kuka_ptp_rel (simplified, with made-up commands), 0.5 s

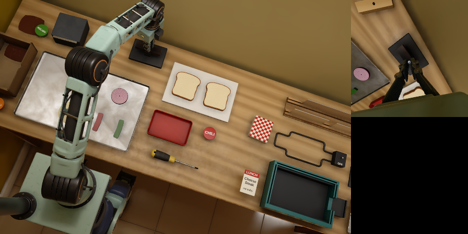R joints -6 54 -22 66 20 63 92, 656 -66 84, 0 0 -100, 95 -32 0, 9. Torso joints 390. Base. Camera 42 -222 1327, 27 -3 -96, 29 -95 11

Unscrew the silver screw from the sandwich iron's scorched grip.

PTP_REL {A1 5.29, A2 -1.05, A3 9.95, A4 -0.47, A5 -8.95, A6 -0.79, A7 -41.90}
GRIP(0.5)
